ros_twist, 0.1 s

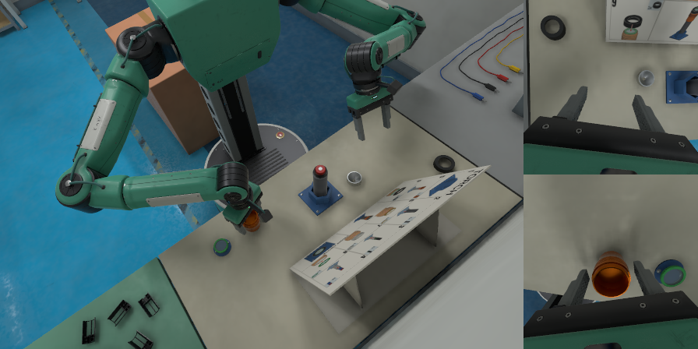R 533 -226 37, 0 1 -100, 44 -90 -1, 72. L 543 198 121, 42 -5 -91, -11 -99 0, 73. Base. Camera 946 -290 868, -52 17 -84, 51 85 -15

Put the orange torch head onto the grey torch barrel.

right_twist: {linear: {x: 0.000, y: 0.000, z: 0.000}, angular: {x: 0.00, y: 0.00, z: 0.00}}
right_gripper: {position: 0.072}
left_twist: {linear: {x: 0.000, y: 0.000, z: 0.000}, angular: {x: 0.00, y: 0.00, z: 0.00}}
left_gripper: {position: 0.073}
cmd_vel: {linear: {x: 0.000, y: 0.000}, angular: {z: 0.00}}
